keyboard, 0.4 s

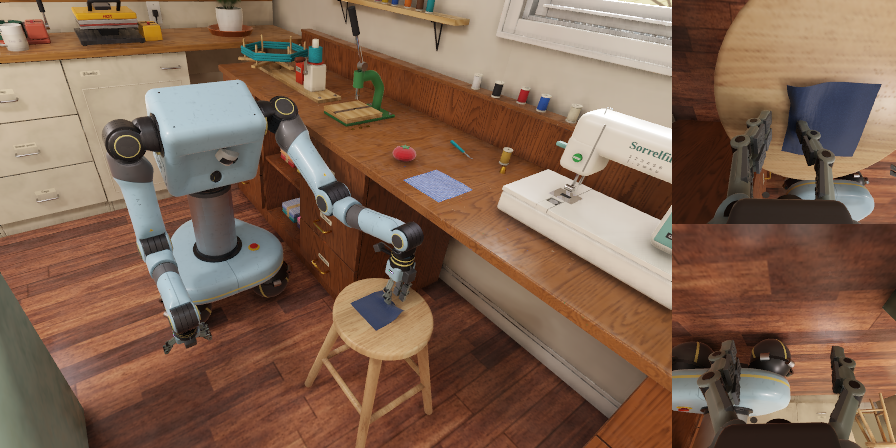R -411 1038 771, -22 92 34, -84 0 -55, 104. L 220 831 801, -1 100 0, -83 0 -56, 33. Camera 1295, 3 58 81, 100 -6 0

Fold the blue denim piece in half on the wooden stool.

L> a2 f8 s2 x14
